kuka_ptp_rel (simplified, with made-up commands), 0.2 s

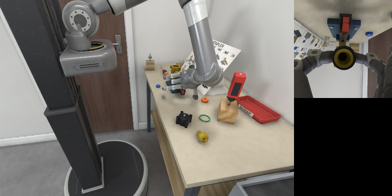R joints 2 63 -32 107 46 106 65, 522 -11 915, 10 84 -54, -99 12 0, 33, tips 0 -29 156, 30 108 170, 0 28 158, -30 94 177. Torso joints 860. Base. Camera 124 -681 1295, 22 81 -54, 96 -28 -1

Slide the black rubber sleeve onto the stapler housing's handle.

PTP_REL {A1 -0.18, A2 -0.02, A3 0.02, A4 0.06, A5 0.19, A6 -0.09, A7 0.10}
GRIP(18.0)
